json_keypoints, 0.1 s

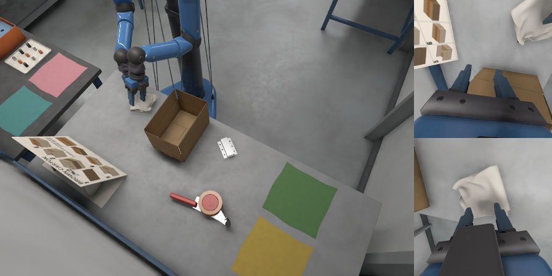R 363 15 67, 15 26 -95, 25 -94 -22, 50. L 475 145 227, 42 1 -91, -89 21 -41, 52. Base. Camera 864 823 1239, -34 -26 -90, -52 85 -5
{"right": {"points": [345.3, -16.6, 181.9, 354.4, 47.7, 75.0, 371.7, -18.5, 59.7]}, "left": {"points": [423.7, 144.0, 335.5, 442.8, 152.9, 212.1, 506.3, 137.8, 241.6]}, "base": [0.0, 0.0, 0.000]}

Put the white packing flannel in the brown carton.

{"right": {"points": [366.1, -21.5, 180.3, 365.8, 34.9, 69.2, 386.1, -28.0, 57.5]}, "left": {"points": [415.4, 167.9, 353.2, 450.4, 179.2, 232.9, 511.7, 159.6, 272.6]}, "base": [0.1, -0.2, 0.000]}
